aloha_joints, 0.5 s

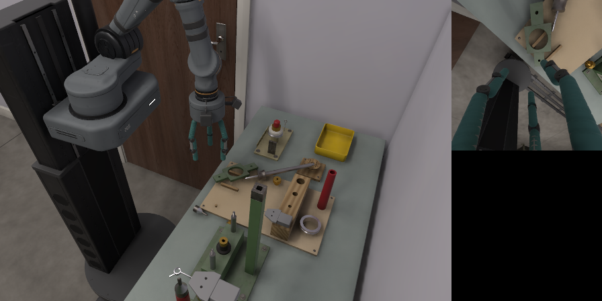R joints -95 100 34 133 -20 14 107, 333 115 91, 3 -6 -100, 99 -15 4, 83. Torso joints 797. Base. Camera 654 -574 805, -26 68 -68, 93 36 0
[-1.655, 1.737, 0.591, 2.315, -0.357, 0.236, 1.876, 0.64, 0.797, 0.000, 0.000, 0.000]

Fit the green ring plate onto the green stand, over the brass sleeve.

[-1.656, 1.569, 0.759, 2.164, -0.419, 0.213, 1.761, 0.71, 0.801, 0.000, 0.000, 0.000]
